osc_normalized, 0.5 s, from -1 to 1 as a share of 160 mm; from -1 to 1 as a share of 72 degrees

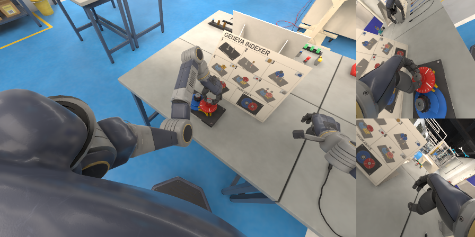R 550 -328 136, 34 -9 -94, 94 2 34, 43, tips 15 18 124, 24 76 125, 6 76 125, -10 40 66, -22 39 60. L 551 73 94, 0 0 -100, -9 100 0, 20, tips 15 -29 124, 23 -65 125, 6 -64 125, -10 -43 56, -22 -42 51. Camera 95 28 661, 45 22 -87, 43 -90 0

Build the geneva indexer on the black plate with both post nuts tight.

[0.000, 0.000, 0.000, 0.000, 0.000, 0.000, 0.10, 0.000, 0.000, 0.000, 0.000, 0.000, 0.000, 0.000, 0.000, 0.000, 0.000, 0.000, 0.000, 0.000, 0.000, 0.000, -0.004, 0.006, -0.001, -0.001, 0.000, -0.417, 0.89, 0.006, 0.004, 0.002, 0.000, -0.007, -0.001, 0.000, 0.000, 0.000, 0.000, 0.000, 0.000, 0.000, 0.000, 0.000]
